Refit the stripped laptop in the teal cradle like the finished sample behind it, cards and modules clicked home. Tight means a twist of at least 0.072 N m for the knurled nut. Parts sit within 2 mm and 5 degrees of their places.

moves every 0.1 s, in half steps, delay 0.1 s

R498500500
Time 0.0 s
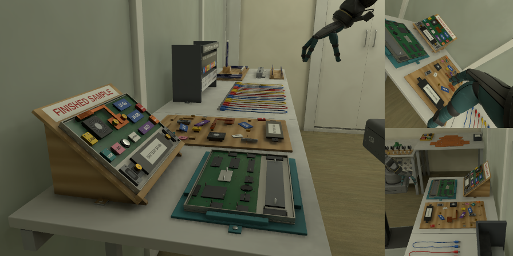C517 R600523510500600500401500510081t513490603i518589604m503590605e667462445

R498494500
R498482500e500482500
R498470500e500470500
R498466500e500462500
R498474500e500472502
hold
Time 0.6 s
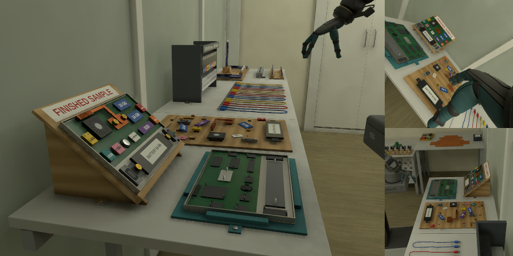C517 R600519510500600500401500510081t513490603i518589604m503590605e667457445

hold
hold
hold
B499498500
B497489502
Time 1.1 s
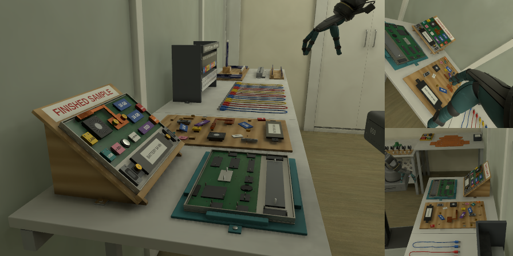C517 R600518510500600500401500510081t513490603i518589604m503590605e667456445

B492475504
B488461506
B484450507
B482443508
B482442508
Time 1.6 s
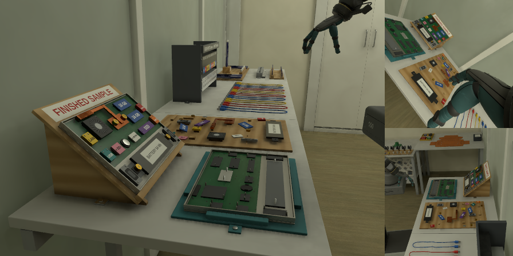C517 R607518528500600500400500508081t513490603i518589604m503590605e675456465

B483445508
B485453507
B488463506
B493478503
hold
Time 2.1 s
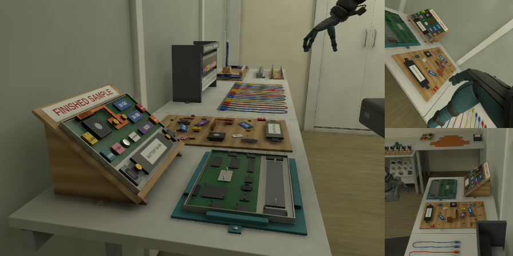C517 R614518549500600500400500506081t513490603i518589604m503590605e683456486

hold
hold
hold
hold
hold
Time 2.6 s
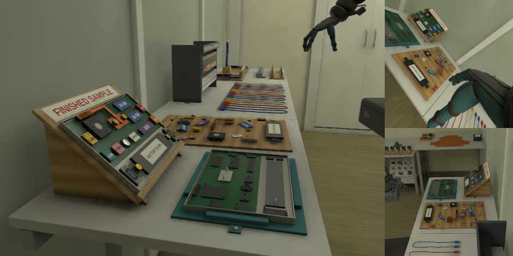C517 R614518548500600500400500506081t513490603i518589604m503590605e683456486

hold
R489508495t500504501i500496501m500496500
R481520490500502500500t500510501i500490501m500490500
R461542478500504500500t500506501i500495501m500498500
R442564464500506500500t501524502i500485502m500491500
R416592451500508500500t500503500i500497500m500496500
R399612439500510500500m500495500
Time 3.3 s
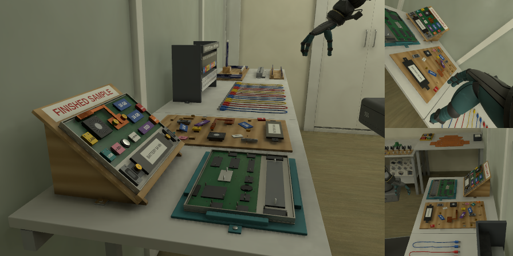C517 R608524545500600500400500508059t513506606i518576607m503580605e680456488

R386628430500510500500t500511499i500494500m500495500
R379636425500510500500t500497499i500502499m500499500
R377638423500512500500t500495499m500501500
R379636425502512500500
R390622432502510500500
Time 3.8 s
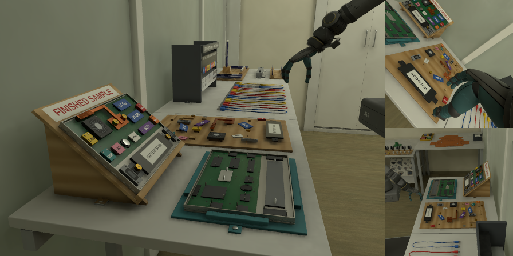C517 R586549532500600499401500515062t513503605i518577605m503578605e664457500

R407606442502508500500
R429580456502506500500
R450556469
R472532483
hold
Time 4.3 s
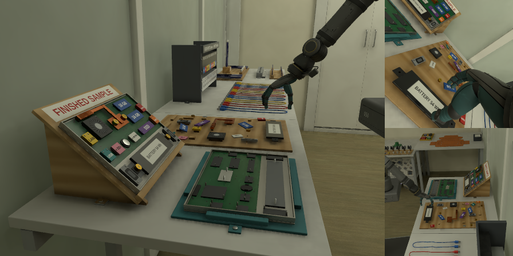C517 R571566523500600500402500520065t513501604i518578605m503578605e646460506

R494504497500502500500
R498500498
hold
R500500500
hold
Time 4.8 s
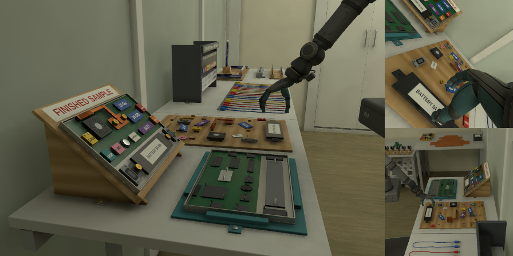C517 R570567522500600500402500520065t513501604i518578605m503578605e645461506

R500506500
R500516500
R500532500
R498544500
R498554500
R500558500
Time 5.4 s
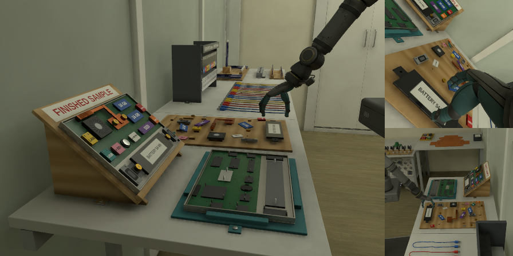C517 R570573522500600500402500520065t513501604i518578605m503578605e643464510

R500556500
R500550500
R500540500
R500530500
R500520500
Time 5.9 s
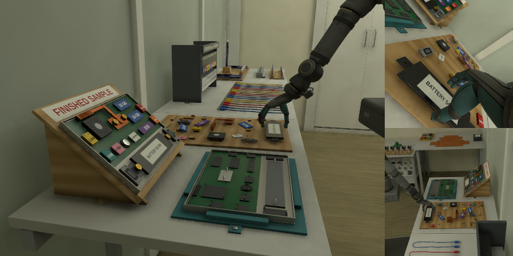C517 R570582522500600500402500520065t513501604i518578605m503578605e640470515

hold
hold
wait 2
Rt500504500i500497500m500497500
Rt500506500i500494500m500495500
Rt500506500i500494500m500495500
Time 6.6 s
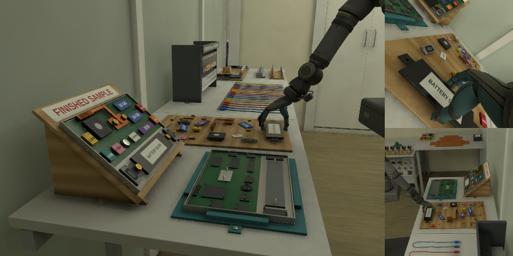C517 R570584522500600500402500520062t513502604i518577605m503577605e639472515

Rt500506500i500494500m500495500
Rt500505500i500494500m500495500
Rt499500500i500499500m500498500
Rt500507500i500496500
Rt501514499i500492500m500497499
Rt501519498i500489499m500495499
hold
Rt501518498i499488499m500494499
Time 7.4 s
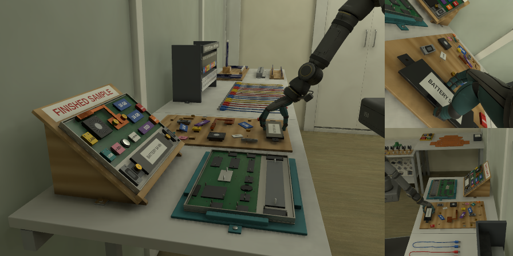C517 R570584522500600500402500520051t513508604i518571605m503572605e639472515

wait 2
R500492500
R500484500
R500468500
R498456498
R498444500
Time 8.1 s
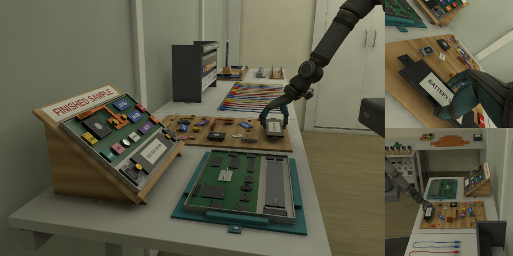C517 R570580523500600500402500520051t513508604i517571605m503572605e640469514

R500442498
R500450500
R500462500
R500476500
hold
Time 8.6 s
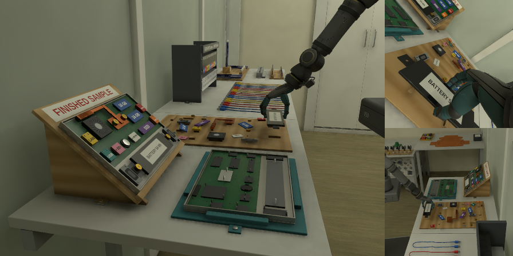C517 R570572522500600500402500520051t513508604i517571605m503572605e643463509

hold
hold
hold
R497500490
R493500477
R488498449
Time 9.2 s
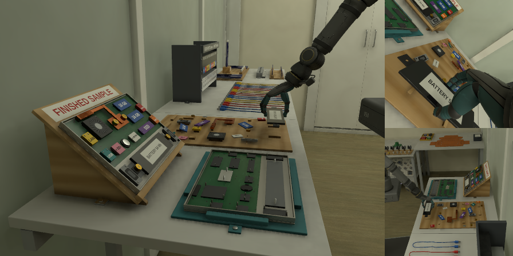C517 R570571521500600500402500520051t513508604i517571605m503572605e643462508

R481498422
R473498386
R464498359500502502500e437476441
R460498337e435484443
R459498325500502500500e436496453
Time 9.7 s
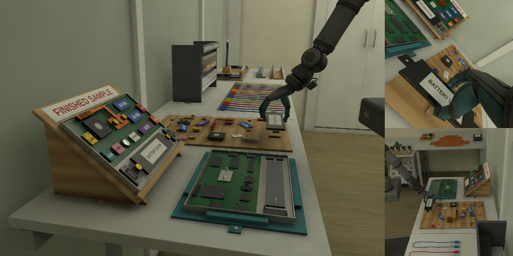C517 R564571501499600500402500521051t513508604i517571605m503572605e633458499

R460500319e436510469
R462500317500502498500e430528486
R464500315e421546497
R464500315e413556491
R462498315498502498500e404570484
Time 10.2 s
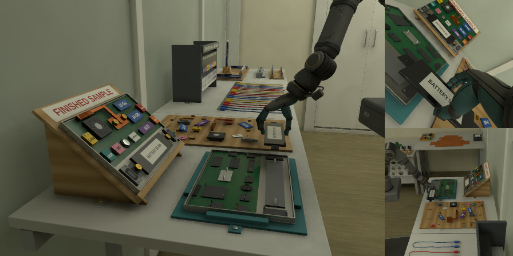C517 R556571466499600500402499522051t513508604i517571605m503572605e619463496

R462498315e396582471
R463498325e399584459
R466500339500502500500e406586450
R473504366500502500500e422582450
R478510394e440566450
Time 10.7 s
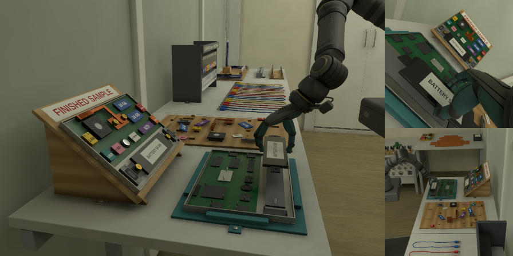C517 R549571434500600500403500523051t513508604i517571605m503572605e601479489

R486522429e457554458
R491532457
R496536480
R499530492
R500520498
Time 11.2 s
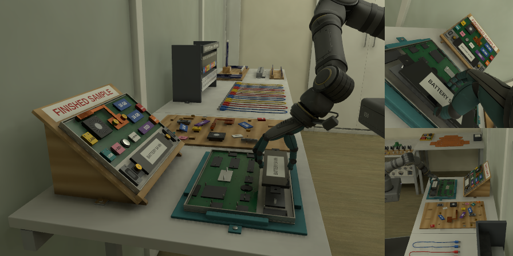C517 R547577424500600500403500524051t513508604i517571605m503572605e595487483

R500510500
hold
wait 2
R500500502
R502504502498500500500
R502508502
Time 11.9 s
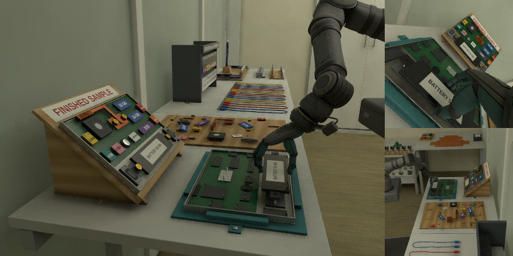C517 R547578424500600500403500523051t513508604i517571605m503572605e594488483

R502510502
R500510502498500500500
R500510502
R500510502
R500510502
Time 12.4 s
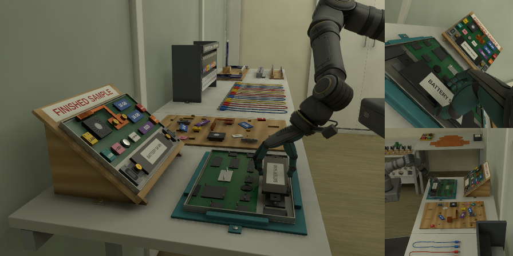C517 R547581424500600498403500523051t513508604i517571605m503572605e594489483

R500510502
R500510500
R500508500
R500498502
R500498502
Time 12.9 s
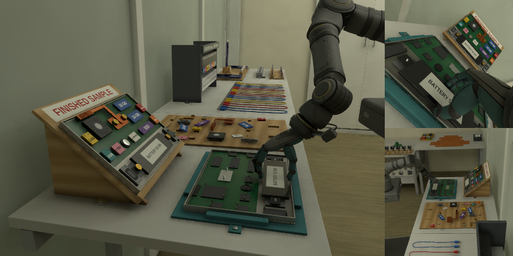C517 R547582424500600498403501523051t513508604i517571605m503572605e593490483

hold
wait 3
Rt501516499i500489500m500495500
R500500500t500507500i500495500m500498500
Rt500499500i500500499m500500499
Rt500499500i500501500m500501500
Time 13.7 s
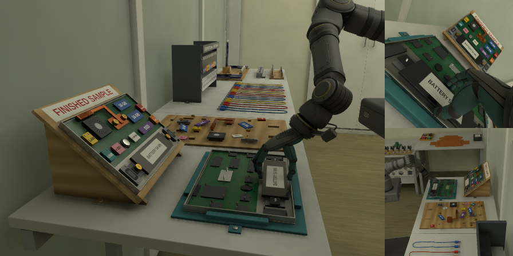C517 R547582424500600498403500524053t513507604i518572605m503572605e593490483

Rt500498500i500502500m500502500
Rt500498500i500502500m500503500
Rt500496500i500504500m500504500
Rt500495500i500505500m500504500
hold
